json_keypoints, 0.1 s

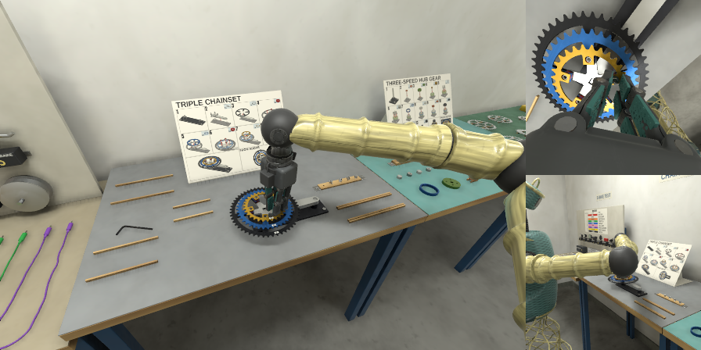R 607 -8 938, 1 0 -100, -71 -70 0, 14. Base. Camera 138 5 1384, 81 5 -59, 6 -100 0
{"arm": {"points": [606.6, -7.5, 1058.1, 619.4, 4.2, 938.2, 595.1, -19.7, 938.1]}, "base": [0.0, 0.0, 0.000]}

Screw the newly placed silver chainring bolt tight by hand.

{"arm": {"points": [603.7, -11.4, 1057.9, 610.5, 3.8, 937.9, 598.8, -28.3, 938.0]}}
